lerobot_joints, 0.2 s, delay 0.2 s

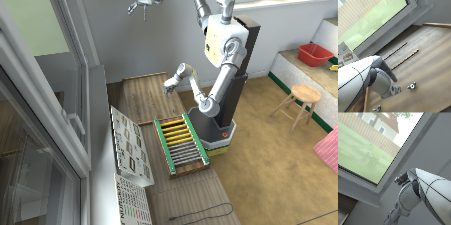R joints -12 128 29 112 -102 43 -115, 589 -355 492, 43 0 -90, 89 -15 43, 104, tips 9 -10 133, 25 112 135, 7 113 135, -11 113 131. L joints 40 42 -73 137 12 -99 88, 479 95 86, 1 0 -100, -100 3 -1, 4, tips 16 -36 134, 17 -65 135, 7 -47 80, -11 -44 72. Torso joints 731. Base. Camera 810 1207 1101, -20 -66 -73, -96 28 0
{"right_j1.pos": -12.5, "right_j2.pos": 127.8, "right_j3.pos": 28.6, "right_j4.pos": 111.6, "right_j5.pos": -101.8, "right_j6.pos": 42.8, "right_j7.pos": -114.8, "right_grip.pos": 100, "right_thumb_x.pos": 8.7, "right_thumb_y.pos": -10.1, "right_thumb_z.pos": 133.0, "right_index_x.pos": 24.9, "right_index_y.pos": 112.3, "right_index_z.pos": 134.9, "right_middle_x.pos": 6.5, "right_middle_y.pos": 112.7, "right_middle_z.pos": 135.3, "right_ring_x.pos": -11.4, "right_ring_y.pos": 113.2, "right_ring_z.pos": 131.3, "left_j1.pos": 39.7, "left_j2.pos": 41.9, "left_j3.pos": -72.8, "left_j4.pos": 136.6, "left_j5.pos": 11.5, "left_j6.pos": -98.7, "left_j7.pos": 88.0, "left_grip.pos": 4, "left_thumb_x.pos": 16.1, "left_thumb_y.pos": -35.8, "left_thumb_z.pos": 134.5, "left_index_x.pos": 16.8, "left_index_y.pos": -65.0, "left_index_z.pos": 135.4, "left_middle_x.pos": 6.8, "left_middle_y.pos": -47.2, "left_middle_z.pos": 80.3, "left_ring_x.pos": -10.7, "left_ring_y.pos": -43.6, "left_ring_z.pos": 71.6, "t1.pos": 731.0, "forward.pos": 0.0, "left.pos": 0.0, "turn_left.pos": 0.0}

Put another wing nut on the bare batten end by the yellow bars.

{"right_j1.pos": -12.4, "right_j2.pos": 127.8, "right_j3.pos": 28.6, "right_j4.pos": 111.6, "right_j5.pos": -101.8, "right_j6.pos": 42.8, "right_j7.pos": -114.8, "right_grip.pos": 100, "right_thumb_x.pos": 8.8, "right_thumb_y.pos": -9.9, "right_thumb_z.pos": 133.1, "right_index_x.pos": 24.9, "right_index_y.pos": 112.2, "right_index_z.pos": 134.9, "right_middle_x.pos": 6.5, "right_middle_y.pos": 112.7, "right_middle_z.pos": 135.4, "right_ring_x.pos": -11.4, "right_ring_y.pos": 113.0, "right_ring_z.pos": 131.4, "left_j1.pos": 38.5, "left_j2.pos": 38.1, "left_j3.pos": -75.2, "left_j4.pos": 132.5, "left_j5.pos": 8.5, "left_j6.pos": -97.9, "left_j7.pos": 88.7, "left_grip.pos": 4, "left_thumb_x.pos": 15.7, "left_thumb_y.pos": -35.6, "left_thumb_z.pos": 134.5, "left_index_x.pos": 16.1, "left_index_y.pos": -65.7, "left_index_z.pos": 135.6, "left_middle_x.pos": 6.5, "left_middle_y.pos": -46.9, "left_middle_z.pos": 80.8, "left_ring_x.pos": -10.6, "left_ring_y.pos": -43.6, "left_ring_z.pos": 70.9, "t1.pos": 731.1, "forward.pos": -0.1, "left.pos": 0.0, "turn_left.pos": 0.0}
